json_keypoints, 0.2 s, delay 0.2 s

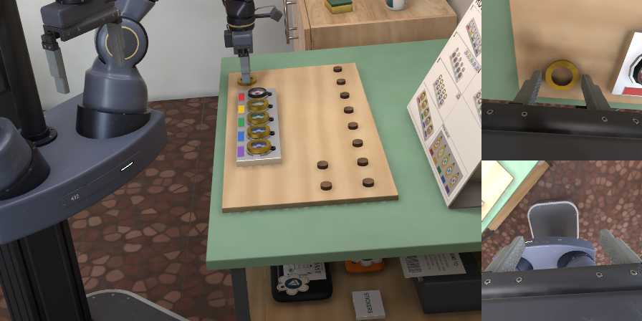R 335 -101 1134, 0 0 -100, 0 -100 0, 110. L 107 548 836, 0 0 -100, 62 -78 0, 58. Camera 1263 -812 1583, -58 65 -49, 78 62 -9
{"right": {"points": [335.1, -100.4, 1253.8, 335.0, -35.7, 1133.7, 335.0, -165.7, 1133.9]}, "left": {"points": [107.3, 548.0, 956.4, 131.3, 517.3, 836.4, 82.8, 578.4, 836.4]}}

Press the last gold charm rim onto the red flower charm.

{"right": {"points": [335.1, -100.5, 1253.8, 335.1, -35.7, 1133.7, 334.9, -165.7, 1134.0]}, "left": {"points": [107.4, 548.1, 946.6, 125.5, 524.8, 826.6, 88.8, 571.0, 826.6]}}
